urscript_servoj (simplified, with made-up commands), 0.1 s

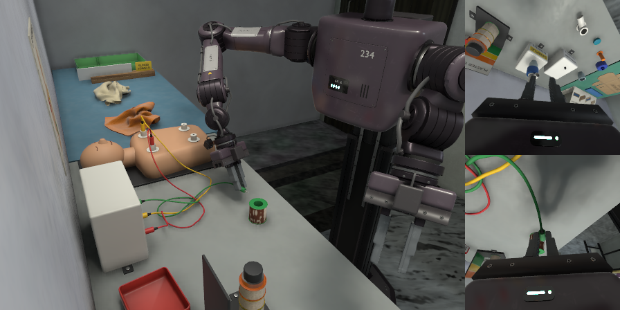R joints 89 70 -113 121 -45 7 41, 384 -164 860, 3 51 -86, -99 -8 -8, 13. L joints 104 64 -90 105 -84 -16 146, 563 338 1060, 48 14 -87, -29 96 0, 27. Torso joints 722. Base. Camera 994 456 1448, -60 -64 -49, -73 68 1
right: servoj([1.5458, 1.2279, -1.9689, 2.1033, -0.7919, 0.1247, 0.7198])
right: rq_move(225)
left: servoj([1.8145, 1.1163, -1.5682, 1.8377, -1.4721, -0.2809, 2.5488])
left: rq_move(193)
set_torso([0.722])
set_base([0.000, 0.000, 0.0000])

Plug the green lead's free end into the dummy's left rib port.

right: servoj([1.6257, 1.3730, -1.9319, 2.1543, -0.8616, 0.1897, 0.4844])
right: rq_move(255)
left: servoj([1.8143, 1.1153, -1.5684, 1.8360, -1.4719, -0.2809, 2.5483])
set_base([0.000, 0.000, 0.0003])
